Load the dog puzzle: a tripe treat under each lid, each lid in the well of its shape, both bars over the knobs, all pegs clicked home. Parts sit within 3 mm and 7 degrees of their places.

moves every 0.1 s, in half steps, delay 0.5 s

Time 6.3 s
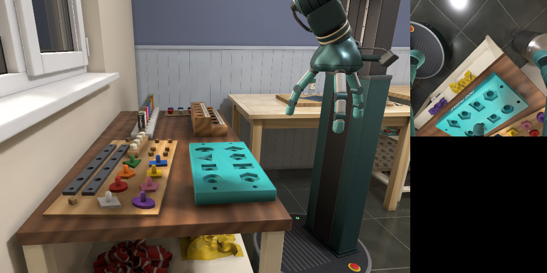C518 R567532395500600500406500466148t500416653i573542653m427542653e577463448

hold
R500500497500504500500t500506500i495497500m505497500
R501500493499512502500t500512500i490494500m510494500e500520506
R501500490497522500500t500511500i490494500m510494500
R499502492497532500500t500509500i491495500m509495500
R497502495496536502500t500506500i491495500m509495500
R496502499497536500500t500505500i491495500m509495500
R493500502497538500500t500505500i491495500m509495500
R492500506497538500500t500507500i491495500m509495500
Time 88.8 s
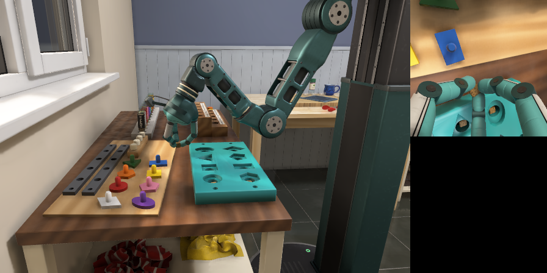C518 R485566447486592537564480574009t500486652i507504649m486508652e553553454

R530502473m509493495
R521502481500502500500m509493495
R511502491m509493495
Rm509493495
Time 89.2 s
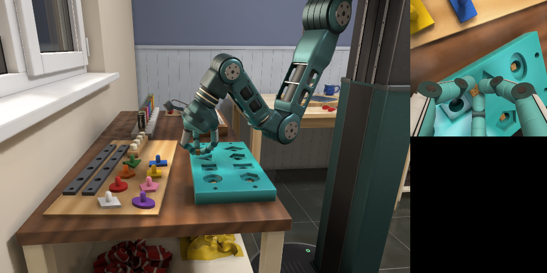C518 R499566434494591541579479558009t500486652i507504649m486508652e559554447

Rm509493495
Rm509493495
R500500500m509493495
R498506499m509492495
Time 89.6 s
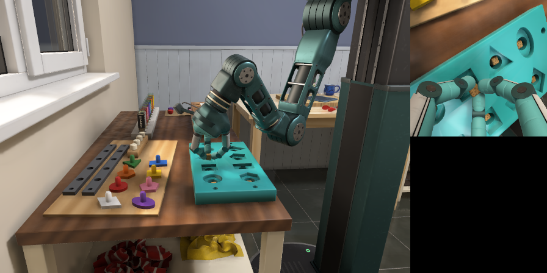C518 R505567429495591542581479555009t500486652i507504649m486508652e561554445

R497514500m509492495
R499518502m509492495
R499516502m509492494
Rm509492494
R500502500m509492494
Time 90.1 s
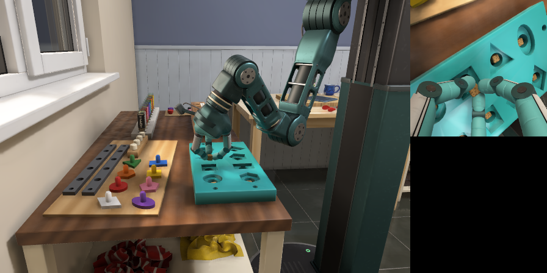C518 R505567429495591542581479555009t500486652i507504649m486508652e562554445

Rm509492495
Rm509492495
Rt500506498i498499499m507494497
R500502500t500502499i499500500m502498499
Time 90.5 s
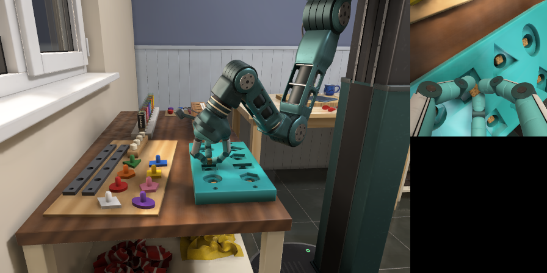C518 R505571429495591542580479555009t500486652i507504649m486508652e563555446

Rt500499500i501500500m500500499
R500502500t500499500i501501500m499501500
R500502500t500498500i502501500
R500504500t500498499i503502500m498501499
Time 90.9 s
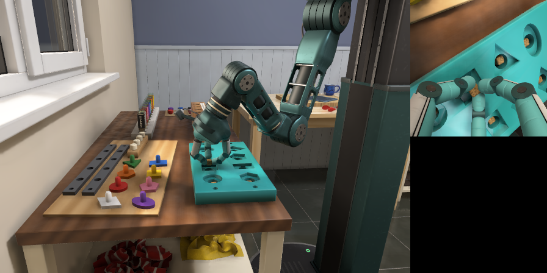C518 R505571429495591542580479555009t500486652i507504649m486508652e563555447

R500502500t500494499i506504501m495503499
R500494497t500494500i508505503m495503500
R502486491498498499500i508505503m497502501
R504484483493494499500
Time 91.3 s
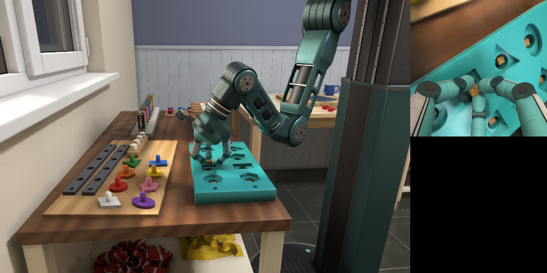C518 R505571429495591542580479555012t500484652i508505649m484509653e563555447

R503484474486492498500i504502501
R503484474477488496500
R504486477471484497500i502501501
R504488477470484498500
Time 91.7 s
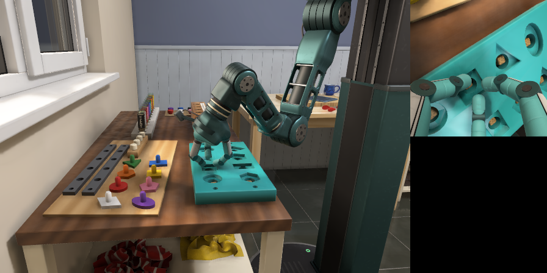C518 R505571428495591542580479556025t500478652i515508650m480511652e562555446

R503486474470484498500
R506486471469482500500
R506486468470482501500
R506486468472482502500
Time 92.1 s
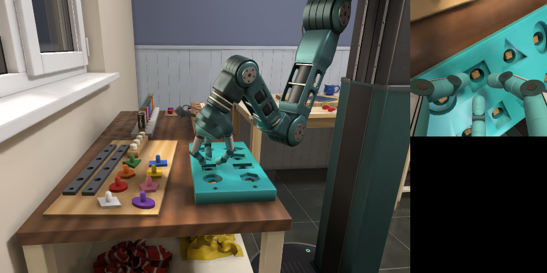C518 R505568423494595532577484562029t500477652i519511652m480512653e561554446

R504486470473484501500
R504490477479488500500
R503492487486492501500
R502496494493496502500
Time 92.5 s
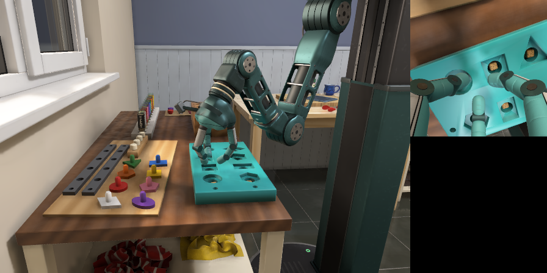C518 R506565417492599509568499574030t500477652i520512652m480512653e561555449

R501500498497500500500
hold
hold
hold
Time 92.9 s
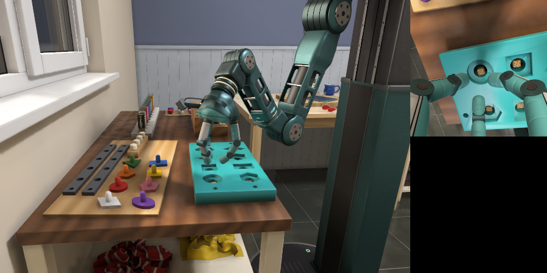C518 R507562410491599488558515580030t500477652i520512652m480512653e562556452

Rt500504502i499500502m501499502
Rt500527499i497499505m497502507
Rt500547490i496498508m504498507
Rt500549483i500500507m505497506
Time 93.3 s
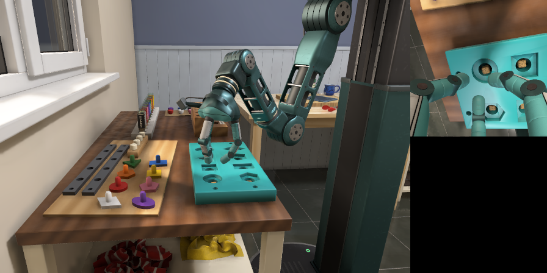C518 R508562409490598486557517580030t500477652i520512652m480512653e563556453

Rt500533484i496498503
Ri495497500
Rt500502498i497499500m504498499
Rt500496503i497499498m505497496
Rt500488508i496498486m505497484
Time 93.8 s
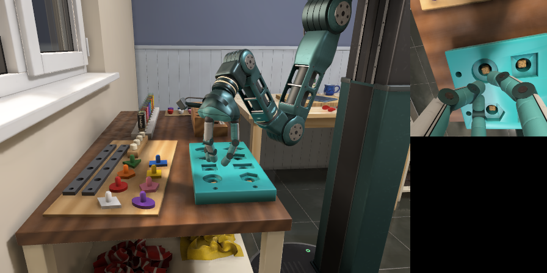C518 R508562409490599486557517580022t500511650i519511660m479512660e563556453

Rt500475513i497498466m501500466
Rt500471513i504502457m496502458
Rt500479509i508505467m492505468
Rt500482509m496502480
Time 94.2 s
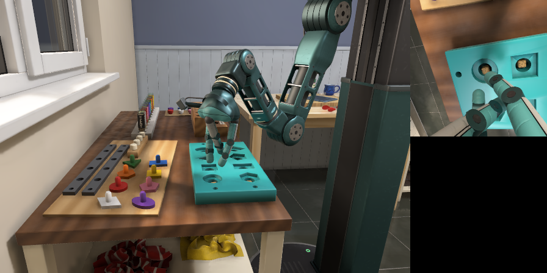C518 R508562409490599486557517580027t500531638i516509661m486508660e563556453

Rt500491504i503502496m496502496
Rt500497501i501501497m498501498
R500502500t500498501
R500510500
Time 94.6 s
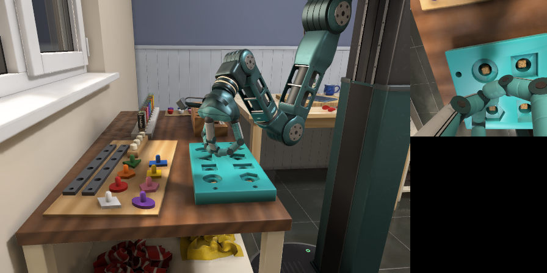C518 R508562409490599486557517580011t500508649i515509621m486508621e563556453

R500520500
R500536500
R500548500
R502548501
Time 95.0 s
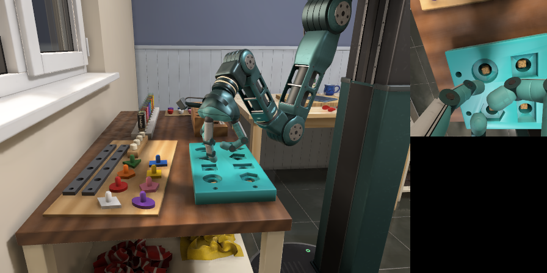C518 R508562409490598486557517580010t500500653i517510613m483510614e563556453

R502538501500498503500
R499528502
R500520500500500500500
R500514500
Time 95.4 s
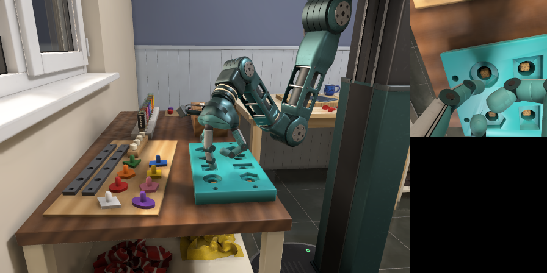C518 R508568409491599486557517580009t500500653i517510612m483510613e566557454

R500512500
R499508502
R499508502
R497506500t500498501
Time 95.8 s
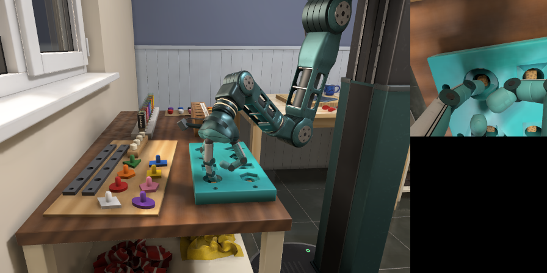C518 R507575409490598486556517581010t500500653i517510612m483510613e571559457

R496506502
R494506500t500497501
R496506502
Rt500496502
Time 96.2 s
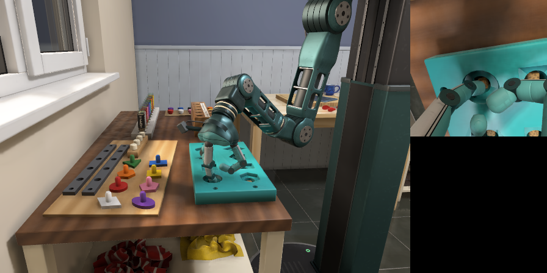C518 R507577409490598485557518580010t500502652i517510612m483510613e572559458

R499504502
R499496502t500496503
R500484500t500496503
R498462499
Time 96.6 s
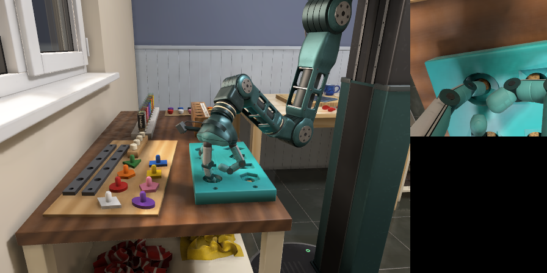C518 R507577409490598486557518580011t500502651i517510612m483510613e571559457

R498442499t500501499
R500436500t500502498
R500438500
R500454500
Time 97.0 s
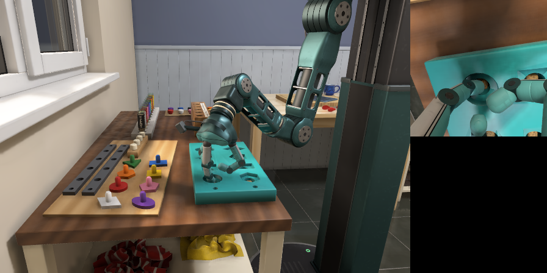C518 R507575409490598486557517580011t500498654i517510612m483510613e570559457

R500472500
R500486500
hold
hold
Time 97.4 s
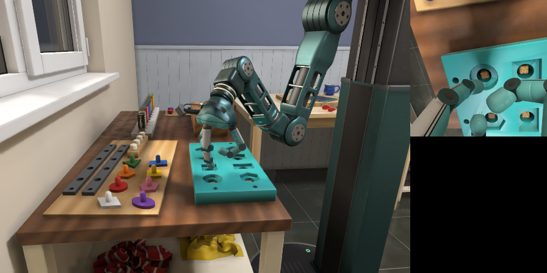C518 R506562409490598486557517580010t500499652i517510612m483510613e563556453

hold
Rt500496502i501501504m499501504
Rt500476508i509505522m491505521
Rt500446508i530517538m470517538
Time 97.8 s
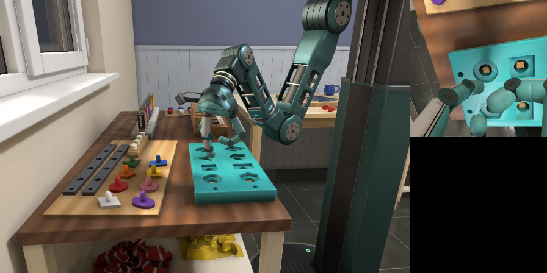C518 R506558409490598486557517580010t500500652i517510612m483510613e560555452

Rt500435502i544526535m456526535
Rt500445495i546527518m454527518
Rt500465491
Ri514508498m486508498
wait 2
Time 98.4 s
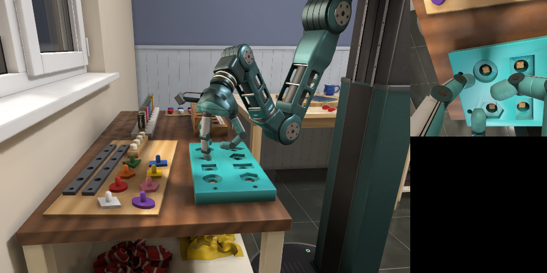C518 R506559409490599486557517581040t500475660i526515635m474515635e560555452

Rt500506500i496497500m504498500
Rt500512500i490494500m509495500
Rt500513500i490494500m510494500
Rt500509500i490494500m509495500
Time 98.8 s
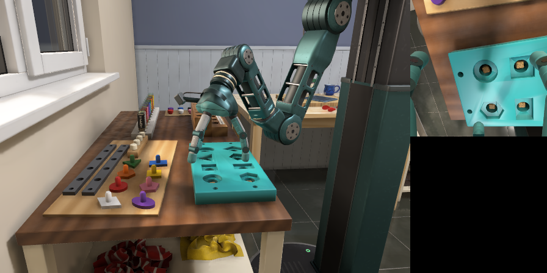C518 R506559409490599486557517581148t500417653i572541653m428541653e560555452

Rt500506500i490494500m509495500
Rt500504500i490494500m509495500
Rt500504500i490494500m509495500
Rt500506500i490494500m509495500
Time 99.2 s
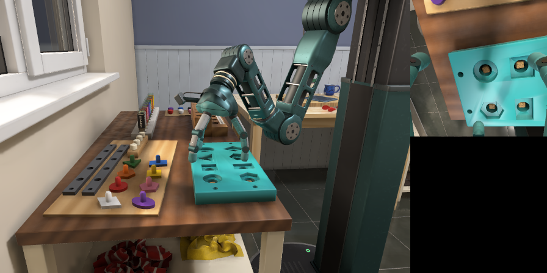C518 R506559409490599486557517581134t500425653i565538653m434538653e560555452

Rt500508500i490494500m509495500
Rt500509500i490494500m509495500
Rt500509500i490494500m510494500
Rt500508500i490494500m510494500
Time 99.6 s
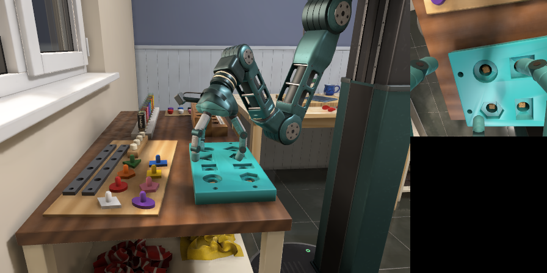C518 R506559409490599486557517581111t500433653i553531653m445532653e560555452

Rt500508500i489494500m510494500
Rt500509500i489494500m511494500
Rt500512500i489494500m511493500
Rt500512500i489494500m512493500
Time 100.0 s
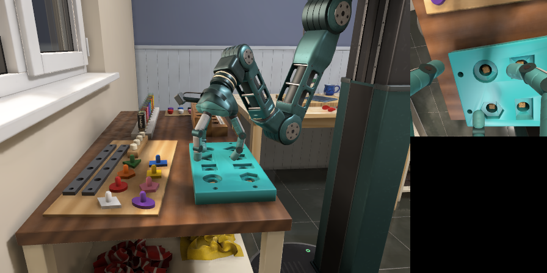C518 R506559409490599486557517581085t500444653i540523653m457525653e560555452

Rt500513500i495497500m510494500
Rt500513499i496498499m506497499
Rt500513499m504498499
Rt500502499i494497498m506497498
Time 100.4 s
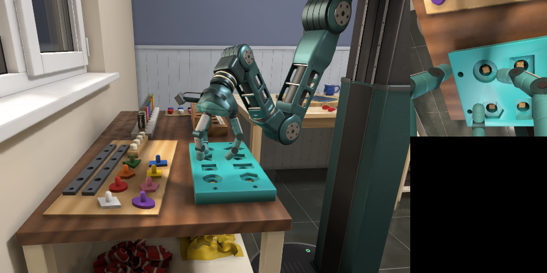C518 R506559409490599486557517581062t500454653i529517653m468519653e560555452

Rt500501500i499499500m501499500
hold
Rt500505499i498499499m503498499
Rt500501500i501501500m499500500
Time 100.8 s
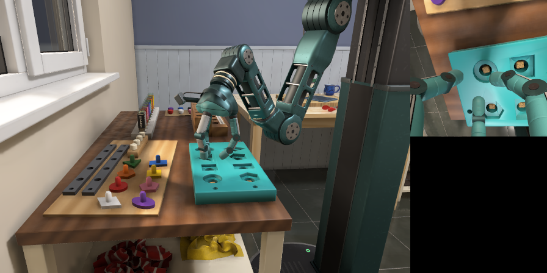C518 R506559409490599486557517581035t500472652i521512652m479512653e560555452

Ri500500501m501500500
Rt500502500i496498499m503498499
Rt500501501i501501501m498501501
Rt500501500i499499500m501500500
Rt500501501i503502501m497502501
Rt500501500
hold
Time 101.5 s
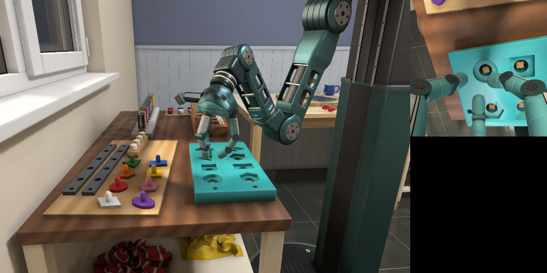C518 R506559409490599486557517581030t500474652i519511652m481511652e560555452

R494502500t500501500i499499500m501499500
R486502501t500505499i494496498m506497498
R469504500501500498500t500502500i499499500m501499500
R447508497504500498500t500503499i497498499m503498499
R426512498505500497500t500499501i502501501m498501501
R409516499507500495500
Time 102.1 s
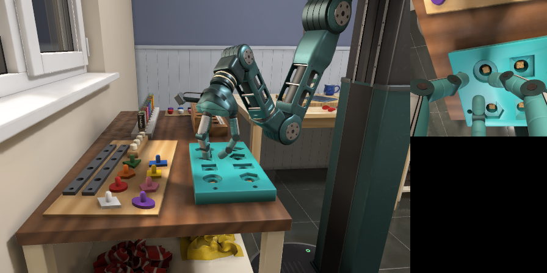C518 R506559409490599486557517581030t500476653i520512652m480511652e560555452

R399516499507500495500
R398516498507500495500
R398516498505500497500
R396516499507500498500
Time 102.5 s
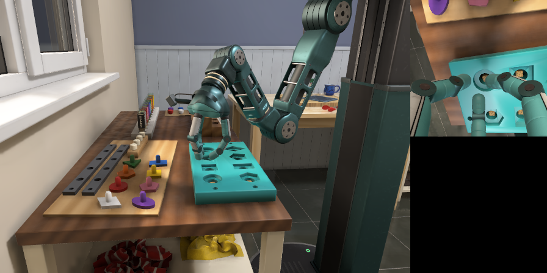C518 R500560409491599487557515581023t500480652i517510652m483510652e556553451

R402516499507500498500
R410516498508500496500
R423514498505500497500
R439512498503500500500
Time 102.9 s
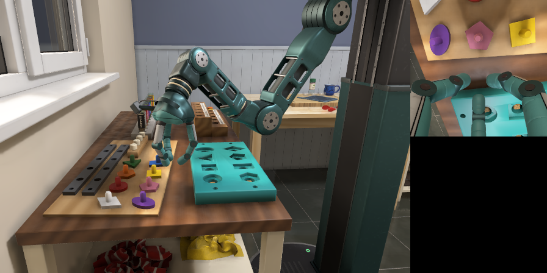C518 R476564409496600493557508582026t500479653i518510652m482511652e538542447

R456512500502500501500
R470512498
R483508499
hold
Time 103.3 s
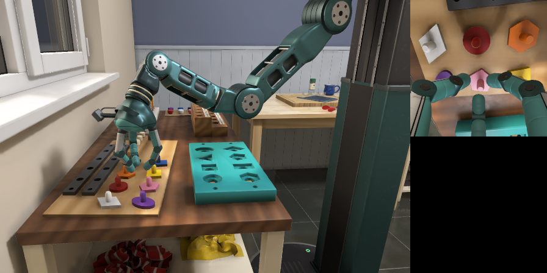C518 R458567409500600498557502582026t500479653i518511652m482511652e527532445

hold
R500500500
hold
hold
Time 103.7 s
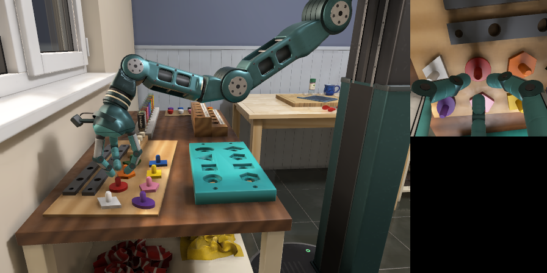C518 R447570409501600500557500582026t500479653i518511652m482511652e519521444

R500506500
R500514500
R502524501
R502528501
R500526500
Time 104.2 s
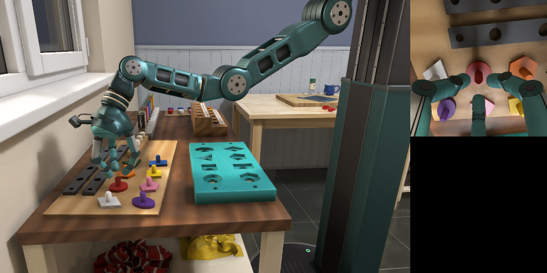C518 R447570409500600500558500582026t500479653i518511652m482511652e519521444

R500516500
R500508500
hold
hold
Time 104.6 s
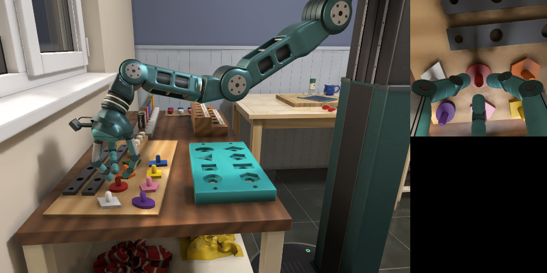C518 R447574409500600500557500582026t500479653i518511652m482511652e520522444

hold
Rt500506499i496497500m504498500
hold
Rt500506500i495497500m504497500
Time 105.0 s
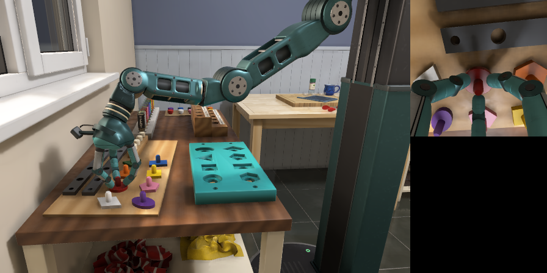C518 R447577409500600500558500582026t500479653i518511652m482511652e520522444

Rt500504500i495497500m505497500
Rt500504500i495497500
Rt500504500m505497500
Rt500503499i496498498m504498498
Rt500506496i491495494m509495494
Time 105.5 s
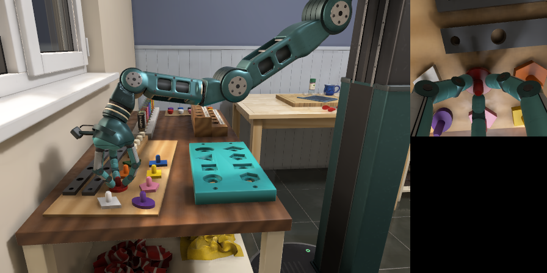C518 R447577409500600500558500582019t500483652i516509653m484509653e520522444

Rt500510494i486492491m514492491
hold
R500494500m513493492
R500486500
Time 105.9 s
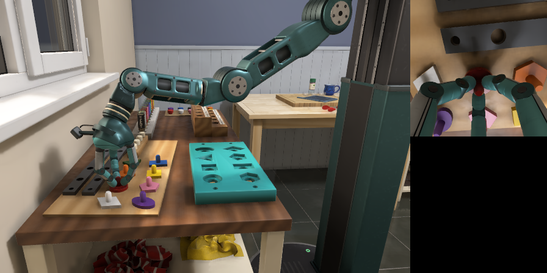C518 R447577409500600500557500582011t500487653i512507653m488507654e520522444

R504470501
R513454500
R531454500
R557466501
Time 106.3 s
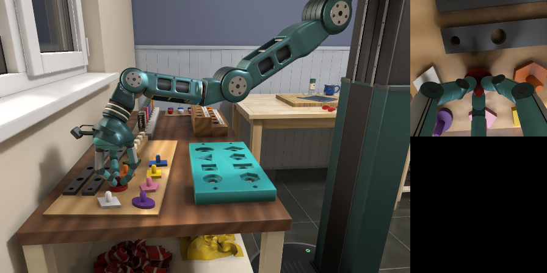C518 R447577409500600500557500582009t500488652i511506652m488507652e520522444

R580480502
R592492502
R599500500
R602502500
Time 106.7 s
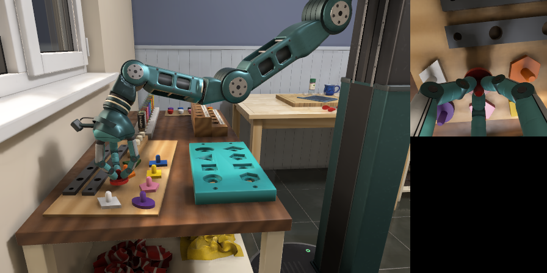C518 R449570409500600500558500582009t500488652i511506652m489507652e522525444

R602502502
R602504502
R598504501
R588504501
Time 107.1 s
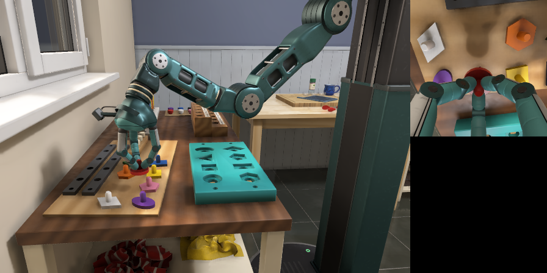C518 R466566409499600499558501582009t500488652i511506652m489507652e534539445

R575504501
R560504501
R544504500
R531506500
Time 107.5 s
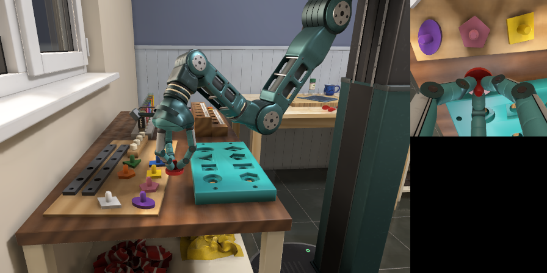C518 R486566410499600499557501582009t500488652i511506652m489507652e545547447

R518506500
hold
R500500500
hold
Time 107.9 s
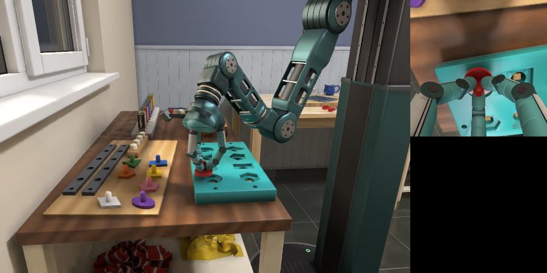C518 R504567410500600500558500582009t500488652i511506652m489507652e557554449

hold
R500506500
R499514502
R497518500502500501500
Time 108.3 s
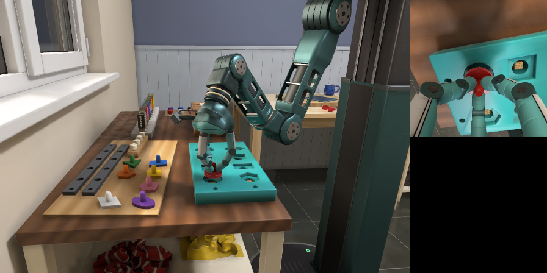C518 R507568410500600500558500582009t500488652i511506652m489507652e559554449

R498516499
R500514500
R500514500
hold
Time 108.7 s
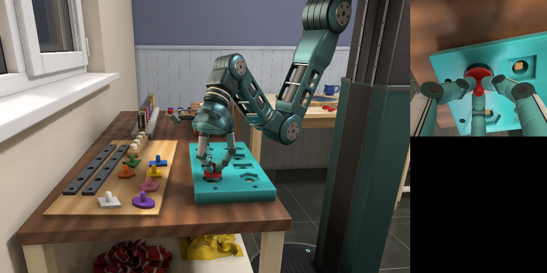C518 R507569410500600500557500582009t500488652i511506652m489507652e560555450

hold
hold
Rt500505498i494496497m506496497
R500498500t500499500i499500500m501500500
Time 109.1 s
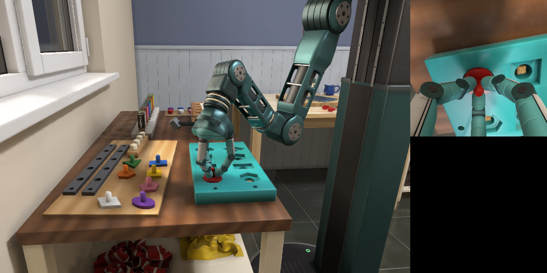C518 R506572410500600500557500582009t500488652i511506652m489507652e561555450

Ri501500500m499500500
R500496500t500498500i501501500m499501500
R500488500i502501499m498501499
R498478499t500497499i502501499m498501499
R485466496t500494500i505503500m495503500
R469460490
